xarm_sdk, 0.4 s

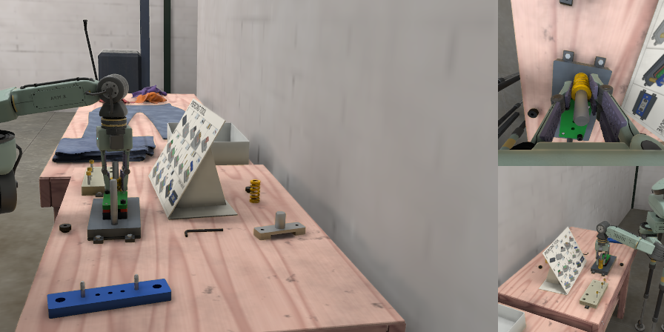R 571 180 79, 0 0 -100, 97 -23 0, 28. Base. Camera 48 -1152 497, 56 79 -25, 82 -57 4
arm.set_servo_cartesian([570.9, 179.6, 78.7, 179.9, 0.1, 76.8])
arm.set_gripper_position(199)
base.move(0.0, 0.0, 0.0)

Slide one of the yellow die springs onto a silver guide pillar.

arm.set_servo_cartesian([571.0, 179.6, 78.3, 180.0, 0.1, 77.1])
arm.set_gripper_position(271)
